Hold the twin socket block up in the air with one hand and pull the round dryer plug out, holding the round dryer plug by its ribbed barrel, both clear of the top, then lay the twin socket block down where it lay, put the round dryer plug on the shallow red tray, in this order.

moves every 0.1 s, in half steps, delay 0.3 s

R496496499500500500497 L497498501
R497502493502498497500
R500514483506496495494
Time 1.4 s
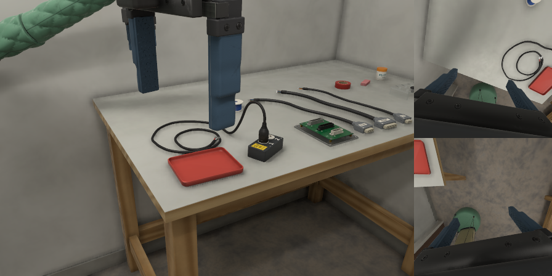C525 R494527325500600500561500421110e453430212 L453552504500600500561500421110e336545496

R503528468511494491500
R503540456517490485500
R503544456518488484497
R504540466517488485500e481586443 L497496498
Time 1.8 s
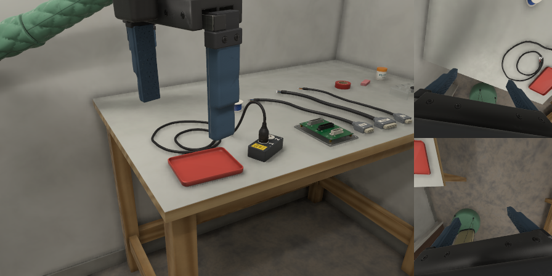C525 R495530322504600504563501422104e451437205 L453552504500600500561500421110e336545496

R506534477515490486500e481534468
R505536482516490484496e477498480 L497500505
R505542486520488482500e476494481
R509548494523486480497
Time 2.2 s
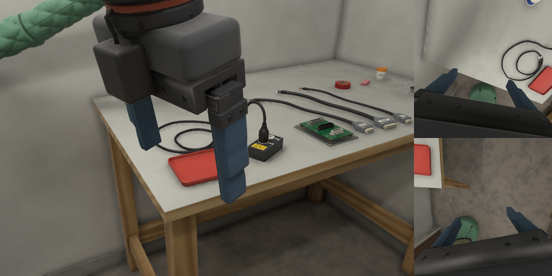C525 R497540315513597518570504428101e445455190 L453551503500600500561500421110e336545496

R512552511527484478500
R515550532527484478497
R517548560525484478500
R519544583523486480497 L497498501
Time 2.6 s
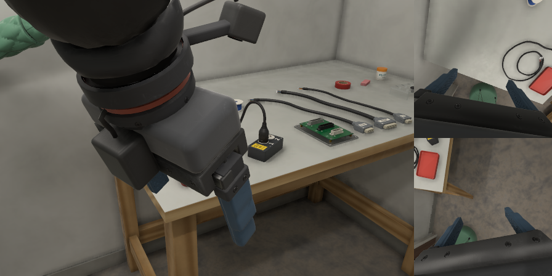C525 R499550315524590536577504437094e439452187 L452552504500600500561500421110e336545496

R516532583518492484500
R513520577513496487500
R510512574511496491497
R509512579510496492500e521696541 L496496499
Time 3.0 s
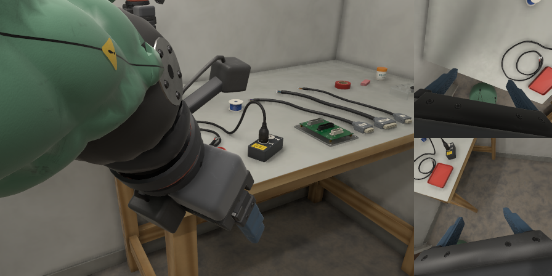C525 R504560331532578553584503445088e445478186 L453552504500600500561500421110e336545496

R510512582507498493500e523684559
R512514588506498495497 L498498499
R513516601506498495500
R516514608
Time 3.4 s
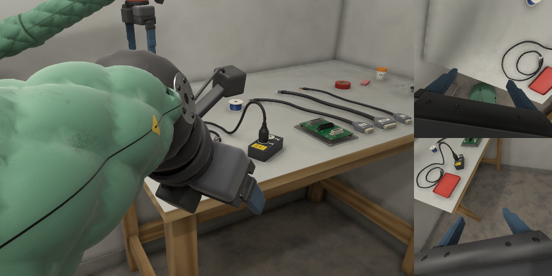C525 R507563345534574558585502448085e450514193 L453552504500600500561500421110e336545496

R513514608502502497500
R513514608 L496496499
R513516608
R516516605498504499497
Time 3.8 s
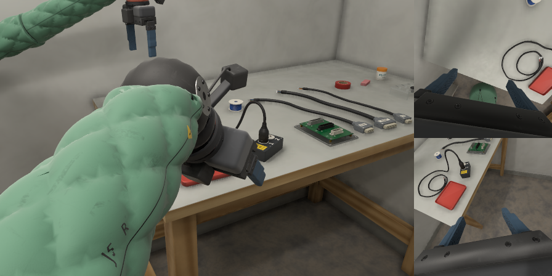C525 R511568370536571560585501448082e455543213 L453552504500600500561500421110e336545496

R515518602497506501497
R515520602496506502500
R515522602494506501500
R515526602493506503500
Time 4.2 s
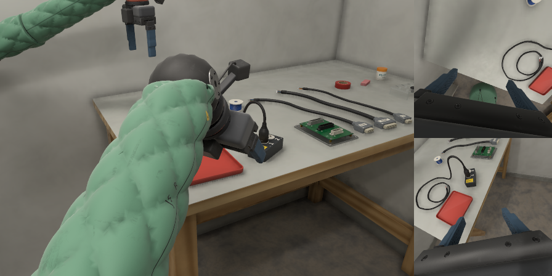C525 R515572390537572559584501446079e461559238 L453552504500600500561500421110e336545496

R516530601491508506500
R518532594490510508500
R515534588488510507500
R513530569489508505500
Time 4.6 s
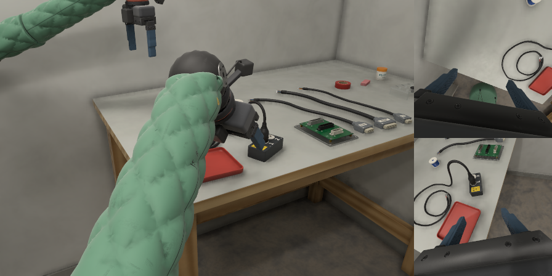C525 R519578411537576554582501443079e465567264 L453552504500600500561500421110e336545496

R509522547492506504500
R506512526495506504500
R500504510
hold
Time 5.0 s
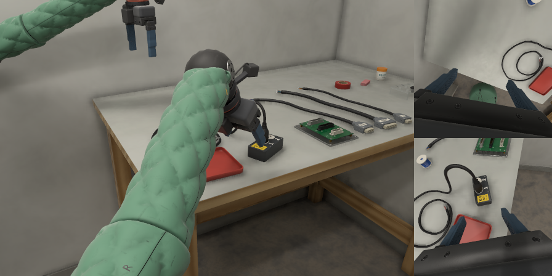C525 R522586428536582545578500438079e466569283 L453552504500600500561500421110e336545496

hold
hold
hold
R499494497
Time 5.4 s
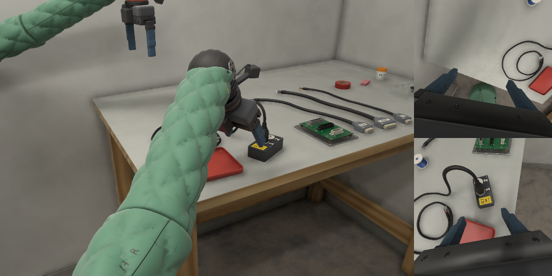C525 R522586428536582544578500437079e466569286 L452552504500600500561500421110e336545496

L498496499
hold
R497496498
hold
R500498500
R512500508
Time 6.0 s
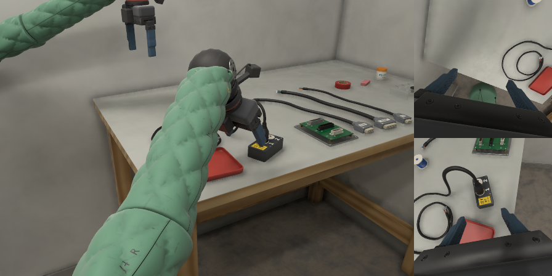C525 R523586428536582544577500437079e466569285 L452552504500600500561500421110e336545496

R522504517500498500500 L498498499
R533518530
R541532540501498498500e503494556
R537544538
